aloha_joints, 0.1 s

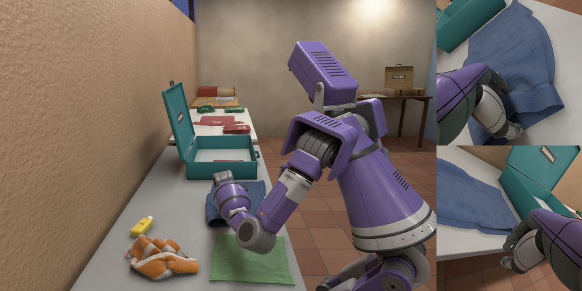R joints 11 52 -11 143 9 -70 49, 391 -232 74, 18 -1 -98, 98 -2 18, 12, tips 15 34 124, 21 60 125, 4 61 125, -12 61 122. L joints 45 32 -25 111 47 -79 -17, 456 133 21, -6 8 -99, -62 77 10, 60, tips 15 -12 124, 21 -88 124, 4 -87 124, -13 -82 122. Torso joints 404. Base. Camera -294 1048 683, 63 -72 -28, -76 -65 -2
[0.784, 0.563, -0.442, 1.936, 0.822, -1.381, -0.289, 0.63, 0.015, -0.012, 0.124, 0.021, -0.088, 0.124, 0.004, -0.087, 0.124, -0.013, -0.082, 0.122, 0.192, 0.899, -0.191, 2.492, 0.161, -1.214, 0.852, 0.12, 0.015, 0.034, 0.124, 0.021, 0.060, 0.125, 0.004, 0.061, 0.125, -0.012, 0.061, 0.122, 0.404, 0.000, 0.000, 0.000]

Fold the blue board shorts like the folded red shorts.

[0.791, 0.560, -0.447, 1.931, 0.816, -1.388, -0.286, 0.72, 0.015, -0.008, 0.124, 0.021, -0.091, 0.125, 0.004, -0.092, 0.125, -0.013, -0.086, 0.122, 0.193, 0.899, -0.192, 2.491, 0.162, -1.213, 0.852, 0.13, 0.015, 0.033, 0.124, 0.021, 0.060, 0.125, 0.004, 0.061, 0.125, -0.012, 0.061, 0.122, 0.404, 0.000, 0.000, 0.000]
